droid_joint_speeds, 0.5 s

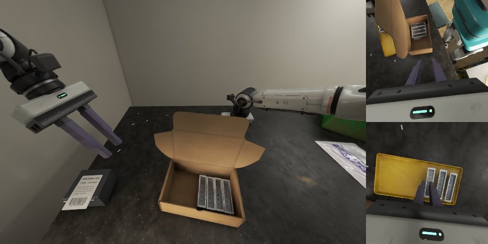R joints 105 31 -122 75 -79 59 36, 622 -224 87, 24 3 -97, 8 -100 -1, 15. L joints 106 65 -84 109 -53 88 -51, 381 193 281, -9 -49 -87, -98 18 0, 34. Torso joints 386. Base. Head 0 37. Camera 157 0 530, 80 0 -60, 0 -100 0

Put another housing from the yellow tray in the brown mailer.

[-0.05, -0.01, -0.01, -0.01, -0.04, -0.06, 0.02, 0.89, 0.00, 0.00, 0.00, 0.00, 0.00, 0.00, 0.00, 0.74, 0.000, 0.000, 0.000, 0.000, 0.00, 0.00]
